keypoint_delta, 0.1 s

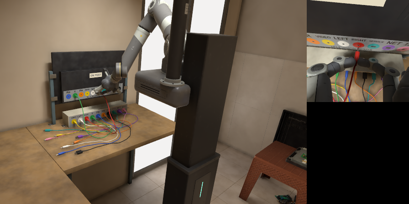R -301 490 1504, -50 71 50, 70 0 71, 3, tips 0 -18 159, 30 126 155, 0 9 160, -30 126 155. Base. Camera 675, 3 33 94, 100 -8 0

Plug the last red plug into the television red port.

R496499504503500504496500498t500522484i500500500m500468474r500501500 B500500500
